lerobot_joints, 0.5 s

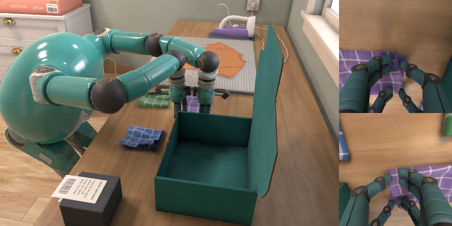R joints 132 61 -80 103 98 -85 -19, 543 -89 778, 9 5 -99, -1 100 5, 13, tips 0 -17 146, 12 13 147, -12 14 147. L joints 140 11 -87 28 -75 96 -44, 627 -86 778, -3 4 -100, 0 -100 -4, 16, tips 0 18 145, 12 -15 146, -12 -15 146. Torso joints 228. Base. Camera 711 -1018 1382, -19 83 -53, 98 22 0
{"right_j1.pos": 132.0, "right_j2.pos": 61.0, "right_j3.pos": -79.9, "right_j4.pos": 103.2, "right_j5.pos": 98.4, "right_j6.pos": -85.2, "right_j7.pos": -18.6, "right_grip.pos": 10, "right_thumb_x.pos": 0.0, "right_thumb_y.pos": -16.6, "right_thumb_z.pos": 145.7, "right_index_x.pos": 11.5, "right_index_y.pos": 13.2, "right_index_z.pos": 147.0, "right_middle_x.pos": -11.5, "right_middle_y.pos": 13.6, "right_middle_z.pos": 147.0, "left_j1.pos": 139.7, "left_j2.pos": 11.1, "left_j3.pos": -86.8, "left_j4.pos": 27.5, "left_j5.pos": -75.4, "left_j6.pos": 95.9, "left_j7.pos": -44.0, "left_grip.pos": 13, "left_thumb_x.pos": 0.0, "left_thumb_y.pos": 17.9, "left_thumb_z.pos": 145.5, "left_index_x.pos": 11.5, "left_index_y.pos": -15.1, "left_index_z.pos": 146.5, "left_middle_x.pos": -11.5, "left_middle_y.pos": -15.4, "left_middle_z.pos": 146.3, "t1.pos": 228.5, "forward.pos": 0.0, "left.pos": 0.0, "turn_left.pos": 0.0}

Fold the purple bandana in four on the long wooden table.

{"right_j1.pos": 132.2, "right_j2.pos": 60.0, "right_j3.pos": -80.5, "right_j4.pos": 102.7, "right_j5.pos": 98.5, "right_j6.pos": -84.5, "right_j7.pos": -18.2, "right_grip.pos": 0, "right_thumb_x.pos": 0.0, "right_thumb_y.pos": -7.1, "right_thumb_z.pos": 145.8, "right_index_x.pos": 11.5, "right_index_y.pos": 2.4, "right_index_z.pos": 147.1, "right_middle_x.pos": -11.5, "right_middle_y.pos": 2.6, "right_middle_z.pos": 147.1, "left_j1.pos": 139.1, "left_j2.pos": 12.8, "left_j3.pos": -87.1, "left_j4.pos": 30.1, "left_j5.pos": -75.6, "left_j6.pos": 95.8, "left_j7.pos": -43.2, "left_grip.pos": 1, "left_thumb_x.pos": 0.0, "left_thumb_y.pos": 10.0, "left_thumb_z.pos": 145.6, "left_index_x.pos": 11.5, "left_index_y.pos": -6.3, "left_index_z.pos": 146.4, "left_middle_x.pos": -11.5, "left_middle_y.pos": -7.5, "left_middle_z.pos": 146.4, "t1.pos": 227.5, "forward.pos": -0.1, "left.pos": 0.0, "turn_left.pos": 0.0}
